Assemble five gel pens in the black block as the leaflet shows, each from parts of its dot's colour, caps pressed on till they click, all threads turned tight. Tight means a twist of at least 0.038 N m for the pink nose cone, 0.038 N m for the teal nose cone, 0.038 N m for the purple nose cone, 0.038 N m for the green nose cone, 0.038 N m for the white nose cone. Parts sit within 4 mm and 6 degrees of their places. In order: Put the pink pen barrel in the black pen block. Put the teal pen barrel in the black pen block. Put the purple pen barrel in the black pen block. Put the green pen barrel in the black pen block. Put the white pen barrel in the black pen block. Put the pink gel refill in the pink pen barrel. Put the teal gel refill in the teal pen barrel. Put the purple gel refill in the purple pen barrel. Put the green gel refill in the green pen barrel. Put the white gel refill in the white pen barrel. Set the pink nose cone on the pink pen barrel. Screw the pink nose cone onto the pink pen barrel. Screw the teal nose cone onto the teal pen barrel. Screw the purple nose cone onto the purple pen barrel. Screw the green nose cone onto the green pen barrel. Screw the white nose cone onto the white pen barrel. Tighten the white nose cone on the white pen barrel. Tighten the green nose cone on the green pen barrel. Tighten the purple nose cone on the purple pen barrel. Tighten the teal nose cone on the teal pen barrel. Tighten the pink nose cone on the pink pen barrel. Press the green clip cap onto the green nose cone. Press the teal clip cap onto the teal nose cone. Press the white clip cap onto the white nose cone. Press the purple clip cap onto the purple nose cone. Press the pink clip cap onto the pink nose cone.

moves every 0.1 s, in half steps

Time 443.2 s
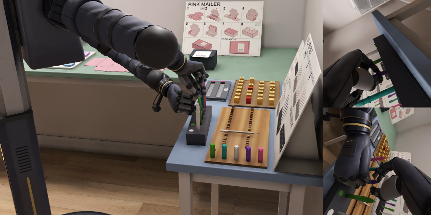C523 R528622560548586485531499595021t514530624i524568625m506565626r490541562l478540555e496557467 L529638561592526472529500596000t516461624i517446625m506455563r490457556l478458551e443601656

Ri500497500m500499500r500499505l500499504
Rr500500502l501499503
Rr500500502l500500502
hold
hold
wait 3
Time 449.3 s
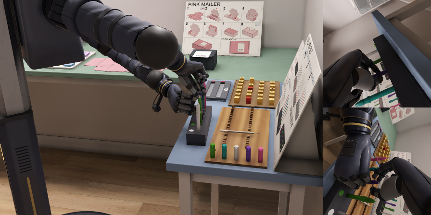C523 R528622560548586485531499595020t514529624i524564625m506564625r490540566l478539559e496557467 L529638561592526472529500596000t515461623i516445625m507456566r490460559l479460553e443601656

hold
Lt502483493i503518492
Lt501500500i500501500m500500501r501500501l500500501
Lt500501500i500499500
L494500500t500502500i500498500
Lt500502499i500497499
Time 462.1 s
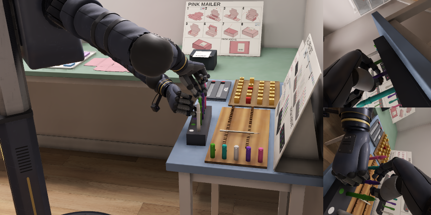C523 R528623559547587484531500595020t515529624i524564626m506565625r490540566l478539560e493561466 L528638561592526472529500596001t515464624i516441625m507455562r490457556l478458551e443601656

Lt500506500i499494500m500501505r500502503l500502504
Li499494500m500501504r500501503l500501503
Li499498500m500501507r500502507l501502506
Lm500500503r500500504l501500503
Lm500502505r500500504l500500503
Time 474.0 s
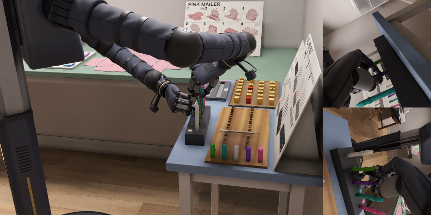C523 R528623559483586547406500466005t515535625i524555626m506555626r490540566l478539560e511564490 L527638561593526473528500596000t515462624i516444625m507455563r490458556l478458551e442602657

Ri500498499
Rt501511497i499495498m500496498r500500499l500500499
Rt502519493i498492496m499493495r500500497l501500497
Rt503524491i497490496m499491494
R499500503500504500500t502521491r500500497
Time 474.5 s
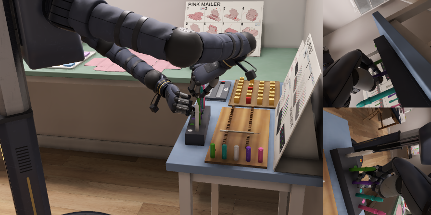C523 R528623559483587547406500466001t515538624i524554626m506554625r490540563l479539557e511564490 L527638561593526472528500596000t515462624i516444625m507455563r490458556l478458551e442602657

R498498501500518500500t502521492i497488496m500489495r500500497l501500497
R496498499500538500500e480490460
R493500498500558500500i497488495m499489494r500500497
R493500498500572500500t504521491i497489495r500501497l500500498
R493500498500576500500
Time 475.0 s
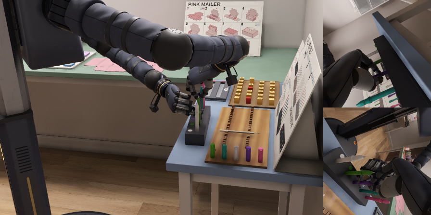C523 R528623559503587549400500507000t513538624i523551625m506554626r490540559l479539554e504562478 L527638561593526472528500596000t515462624i516444625m507455563r490458556l478458551e442602657

R492500501502576499500i498493497r500501498l500501498
R492500503502578499500
R495500504502578499500
R495500504500576500500t507520492m500487493r500501499l500501499
R495500504500572500500
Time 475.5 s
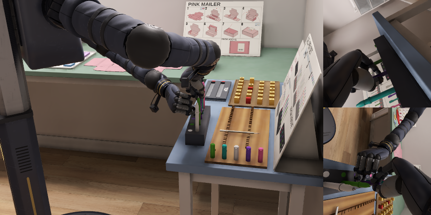C523 R527623559538587531435501576000t513539624i523549624m505556626r490541557l479541552e492555463 L527638561593526472529500596000t515463624i516445625m507455563r490458556l478458551e442602657

R498500505502560499500t508520492m500485492l500501499
R498500505502548499500i499495498r499501499l500501499
R498500505500544500500
R499502504500544500500t502516494i499495498
R499502504500542500500t501511496i499497498m498487493r500501499
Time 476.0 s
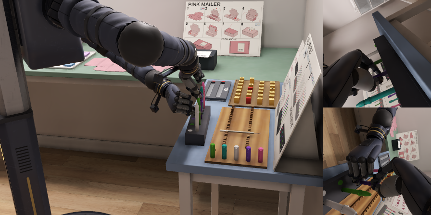C523 R526622559548587512475500597000t516540624i522548624m507556626r490542556l478542551e488553460 L527638561593526472529500596000t515463624i516445625m507455563r490458556l478458551e442602656

R499502504500542500500t501512496i499496498
R501502504499546498500t503516494i499495498m498486493
R501502504499556498500t503519493e508540512
R504502505500568500500t503517494m499487494
R506500504500554500500t501507498i499498499m499494498
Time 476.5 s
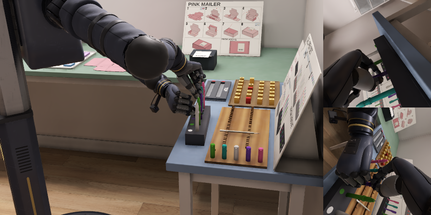C523 R526622560548587490520500598000t515541624i523549624m507554625r490543555l478542551e491561464 L527638560593526472529500596000t515463624i516444625m507455563r490458556l478458551e442602656

R506500500499526498500t500497500i499500499m499501500
Rt500496500i500501499m500503500
Rt500496500i500503500m500504500
Rt500495500i500504500m500504500
Rt499491500i500511501m500508499r500499502l500499501
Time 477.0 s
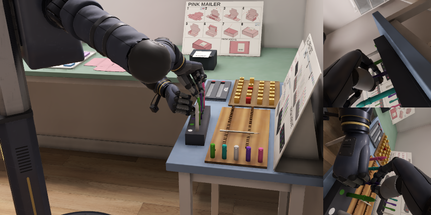C523 R527622560547587485531500595006t515535624i522552624m507560626r490543555l478542551e492564465 L527638561593526472528500596000t515463624i516445625m507455563r490458556l478458551e442602656

Ri501512501m499506499r500498506l501498505 Lt506466483i507531483r500499500
Rt500496501i501513502m499504500r500498504l500498504
Ri501507501r500499507l501498504
Ri500502500m500499500l501498503
Ri500499500m500499500r500499504l501499503
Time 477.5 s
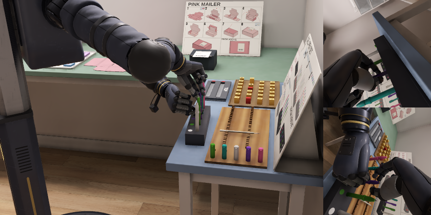C523 R527622560547587485531500595020t515529625i523565625m506565625r490541564l479538557e492564465 L527638561593526472528500596000t515463624i516444625m507455563r490457556l478458551e442602657

Rr500500502 L500500500
Rr500500502l500500501
Rl500500501
hold
R499500498500480500500l500501501
R499502496498452501500
R497502492498438501500
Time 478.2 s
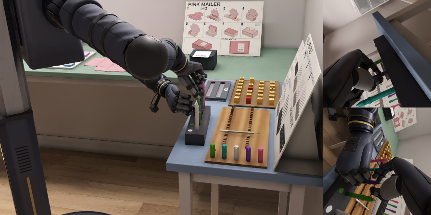C523 R527623560549587492514501599020t515529625i523564625m506564625r490540566l478539559e490560463 L527638561593526472528500596000t515463624i516444625m507455563r490457556l478458551e442602657

R500500494502442499500
R503498497503450501500
R503498497501456502500
R503498497500456500500
R503500497500454500500
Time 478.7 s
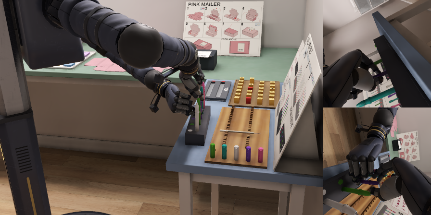C523 R527623559547587516467501594020t515529625i523564625m506564625r490540566l478539559e488554460 L527638561593526473528500596000t515463624i516444625m507455563r490457556l478458551e442602657

R503500497502452499500
R501500497502448499500
R502500499500446500500
R504500499500434500500
R508500497500416500500e545532546
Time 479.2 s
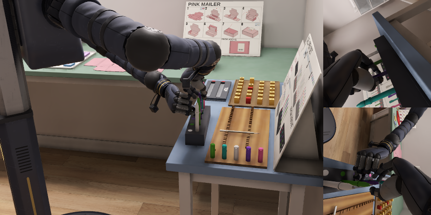C523 R527622559533587538424501565020t515529625i523565625m506564625r490540566l478539559e492558464 L526638561593526472528500596000t515463624i516444625m507455563r490457556l478458551e442602656

R508500497500406500500e558534563
R508502497498406501500t500503500i501499500m500498500e562534576
R506502500498432501500t500506499i501496500m500495500e546522560
Rt500506500
R500500500497494499500t500505500i500495500m500495500
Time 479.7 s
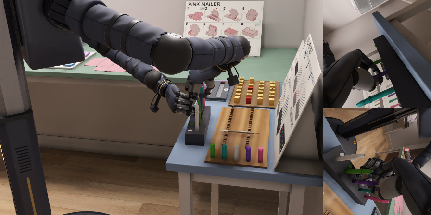C523 R528622560502586550400500505011t515534624i524560625m506560625r490540566l478539559e504564478 L527638561593526473528500596000t515463624i516444625m507455563r490457556l478458551e442602657

Rt500504500i500495500m500495500
Rt500505500i500495500m500495500
Rt500505500i500495500m500495500
Rt500500499i499500500m500497500
Rt501508497i499497498m500497498r500500499
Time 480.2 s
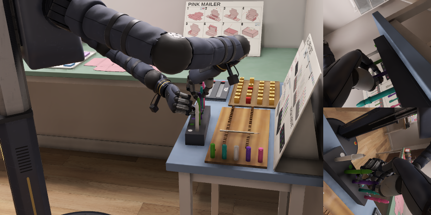C523 R528622560503587550400500505004t515537625i524556626m506555626r490540566l478539559e504564478 L527638561593526473528500596000t516463624i516444625m507455563r490457556l478458551e442602657

Rt502516494i498493497m500494496r500500497l501500498
Rt502523491i498489496m499491495
R498500501500512500500r500500497l501500497
R496502501500530500500i497489496r500500497
R494502500500548500500t502519492m500491495r500500497l501500498
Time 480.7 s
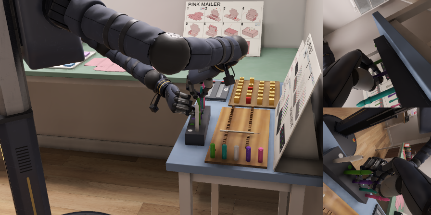C523 R528622560508587549401500516000t514540624i524555625m505554625r490540562l479539556e502563476 L527638561593526473528500596000t516463624i516444625m507455563r490457556l478458551e442602657

R494500500500564500500m500490495r500500497l500500498
R492500503502572499500
R495502504502574499500t505520492r500500497l500500498
R495502504500570500500
R495500504500568500500i499492497r500501497l500501498
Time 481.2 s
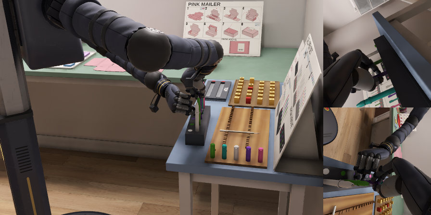C523 R527623559536587533431501572000t511539624i523553625m506555625r490540559l479539553e491557463 L527638561593526472528500596000t515463624i516445625m507455563r490457556l478458551e442602657

R497500503502562499500
R498500505502552499500
R498502505502546499500t505520492r499501499l500501499
R499502504500546500500
R499502504500546500500 Lt506465482i506530483
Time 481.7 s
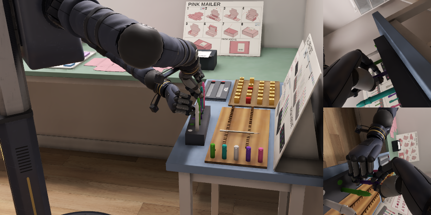C523 R527622560548587512474500597000t511540624i524552624m506555626r490542556l478541552e488554460 L527638561593526472529500596000t515463624i516445625m507455563r490457556l478458551e442602657

R499502504499546498500t507520492m500489494r500502499l500501499
R501502504499550498500e506534511
R504502505499562498500
R506500504499564498500t506514495i498496498m499491495
R507500502499542498500t502504499i500499500m499496499r500499500
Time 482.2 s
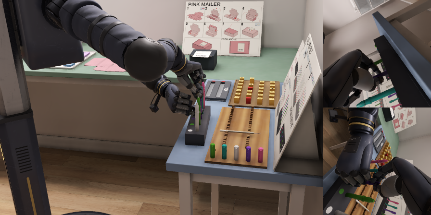C523 R526622560548587488524500597000t510540623i524551624m507558626r490543556l478542551e491564464 L527638561593526472529500596000t516463624i517445625m507455563r490457556l478458551e442602657

R504500501t500499500i500502500m500499500
Rt500498500i501504501m500501500
Rt500497500i501505501m500502499
Rt501496500i501506501m500503499r500500501l500499501
Rt503492500i501511500m500507499r500499504l501498504
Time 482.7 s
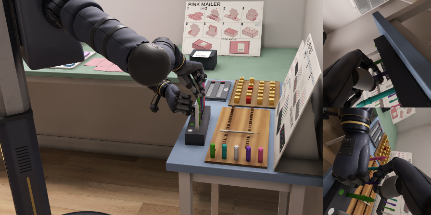C523 R527622560548587484531500595006t510536624i524554624m506560626r490542556l478542551e491566466 L527638561593526472528500596000t516463624i517445625m507455563r490457556l478458551e442602657

Rt504493501i501513501m500505500r500499503l500499503
Ri499508501m500503500r500499506l501499505
Rt502498500i499502501
Rl500500503
Rt501500500m500499500r500500502l500500502
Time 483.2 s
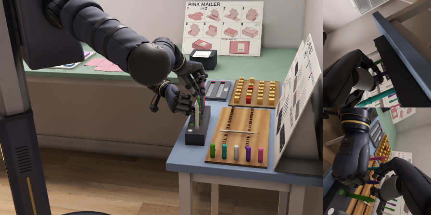C523 R527622560548587484531501595020t514529624i524565626m506565626r490541563l478540557e491566466 L527638561593526472528500596000t516463624i517445625m507455563r490457556l478458551e442602657

Rr500500502l500500502
Rr500500502
Rr500500502
R500500500500494500500
R499500498500470500500r500499501l501499501
R498502494500446500500
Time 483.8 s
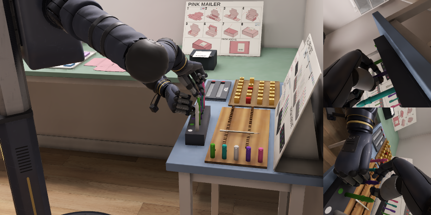C523 R527623560549586491515501599020t515529624i524564626m506564626r490540566l479539559e490563464 L527638561593526472528501596000t516463624i517445625m507455563r490457556l478458551e442602657

R499500492502438499500
R502498493503444501500
R502500495503452501500
R503500497500456500500
R503500497500458500500
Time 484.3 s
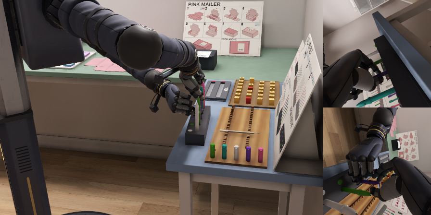C523 R527623560547587516468500595020t515529624i524564626m506564626r490540566l479539560e487555460 L527638561593526472528500596000t516463624i517445625m507455563r490457556l478458551e442602657

R503500497500454500500
R503500497500450500500
R503498497500448500500
R504500499500442500500
R504500499500426500500e538524536
